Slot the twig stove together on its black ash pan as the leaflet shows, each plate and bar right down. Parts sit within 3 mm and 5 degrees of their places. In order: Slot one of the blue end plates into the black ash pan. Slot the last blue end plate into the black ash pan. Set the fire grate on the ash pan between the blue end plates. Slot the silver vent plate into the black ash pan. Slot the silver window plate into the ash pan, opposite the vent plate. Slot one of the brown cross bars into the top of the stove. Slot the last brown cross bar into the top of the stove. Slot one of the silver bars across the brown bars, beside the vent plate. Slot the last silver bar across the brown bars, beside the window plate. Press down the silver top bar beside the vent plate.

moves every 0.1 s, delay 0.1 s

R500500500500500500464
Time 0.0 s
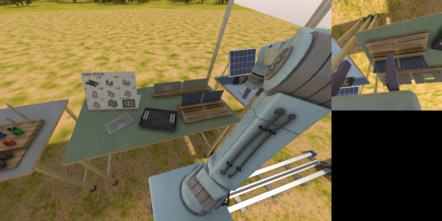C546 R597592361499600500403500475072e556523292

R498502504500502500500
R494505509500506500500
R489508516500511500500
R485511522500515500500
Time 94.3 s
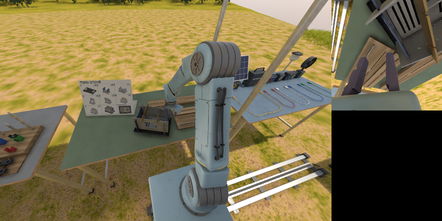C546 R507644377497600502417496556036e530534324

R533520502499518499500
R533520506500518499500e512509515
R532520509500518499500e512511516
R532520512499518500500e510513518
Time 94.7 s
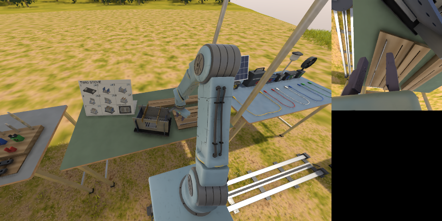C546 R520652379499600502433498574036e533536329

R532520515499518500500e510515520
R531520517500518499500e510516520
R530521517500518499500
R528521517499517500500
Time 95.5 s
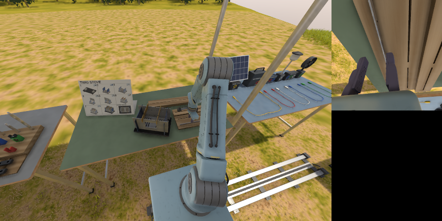C546 R544670391500600500477500597036e542551345

hold
R500500500
hold
R500501500500500500484
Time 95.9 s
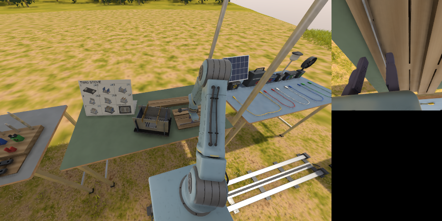C546 R545672392500600500478500598036e543553347

R500506497
R499513495501501499500
R499517495
R500519495
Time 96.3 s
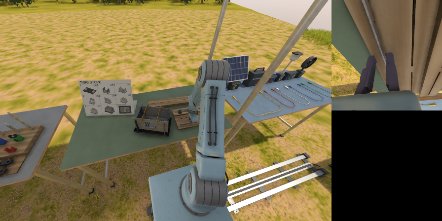C546 R545677390501600501479499598020e542555349

R501516495
R501510495
R500505497
hold
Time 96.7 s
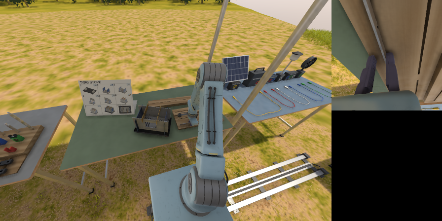C546 R545682389501600501479499598020e542558352

R500500500
R500500500500500500480
hold
R500500500
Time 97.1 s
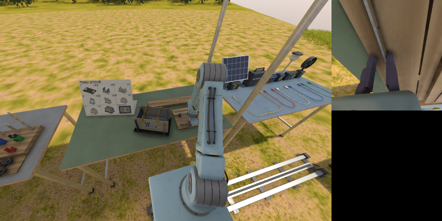C546 R545682389501600501479499598016e542558352

hold
hold
hold
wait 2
R500490500
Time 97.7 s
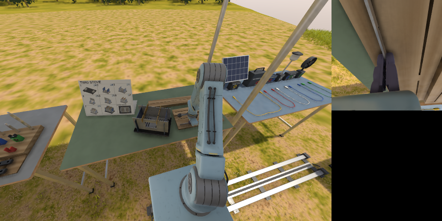C546 R545682388501600501479500598002e542558352

R500478500
R499465500
R498457500
R495453500
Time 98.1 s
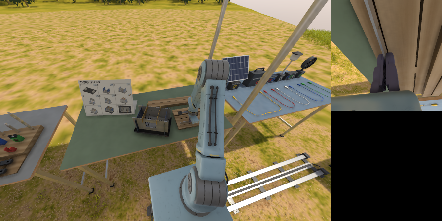C546 R545671388501600501479499598002e541549343

R492453501500501500500
R487453501500502500500e493477473
R481454501500503500500
R473459502500504500500
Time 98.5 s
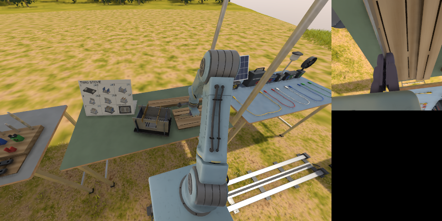C546 R542653389501600501481499598002e539540334

R465465503500506500500
R458476503499507500500
R452483503500507500500
R449490503500507500500
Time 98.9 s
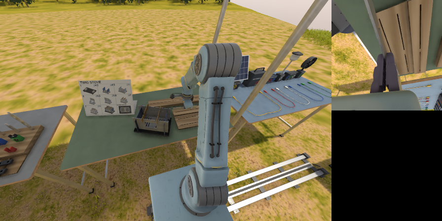C546 R524637390501600500490500600002e528535326

R449492503500508501500
R449493504500508501500
R449493504500507500500
R448494503500507500500
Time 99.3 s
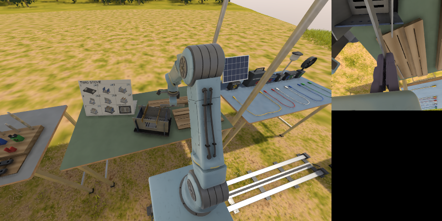C546 R502633391500600500502500600002e517536326

R449496503500507500500
R452499503500507500500e478510505
R457504503500507500500e480511507
R471510502
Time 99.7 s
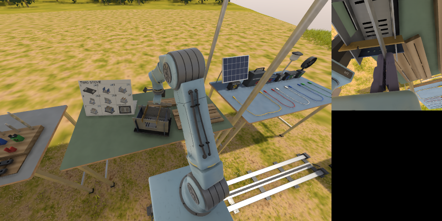C546 R483632392501600499511500599002e509539327

R484513501501502501500
R494509500
hold
hold
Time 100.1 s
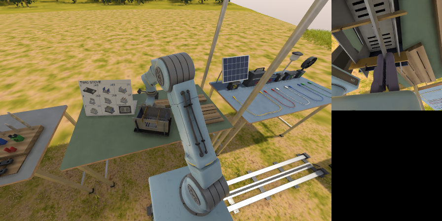C546 R474637392500600500516500599002e504542329

hold
R499503498499500500500
R498507496
R498509496
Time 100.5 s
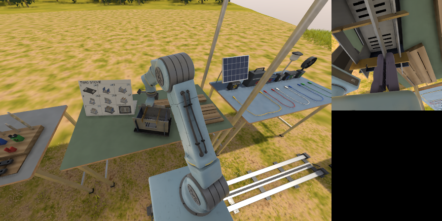C546 R474637392500600499516501599002e504542329

R499509498
R500510500
R500512500
R500516500
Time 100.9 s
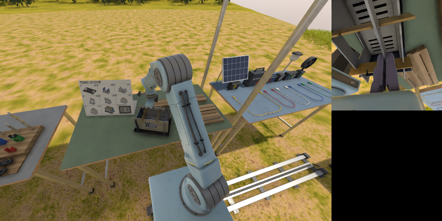C546 R473642391500600499516501599002e503544331

R500520500
R500516500
hold
R500503500
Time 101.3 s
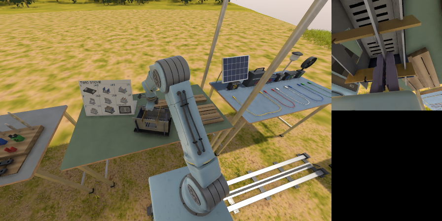C546 R473646391500600500516500599002e502546333

R501500500
hold
hold
R500500500500500499510
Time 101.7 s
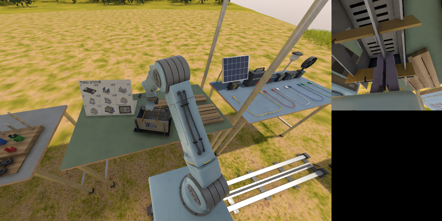C546 R473646391500600499516501599002e502546332

hold
hold
hold
R500500500
R500500502
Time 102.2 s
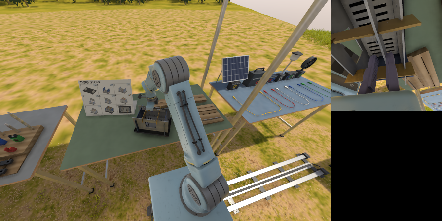C546 R473646391501600499516500599016e501546332

R501500504
hold
hold
hold
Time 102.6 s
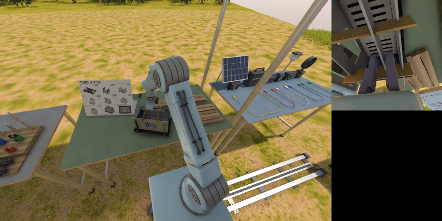C546 R474646392501600499516500599016e501546333

R500494500
R502487500500500500520
R511477501500499500500
R522471502500498500500
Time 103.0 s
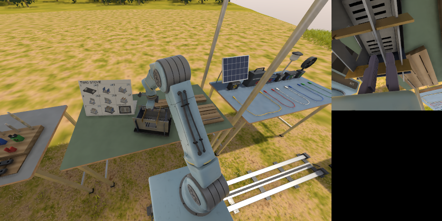C546 R475641392501600499515500599022e504544331

R537480503500497500500
R548496503500496500500
R553508504499495500500
R553512503499495500500
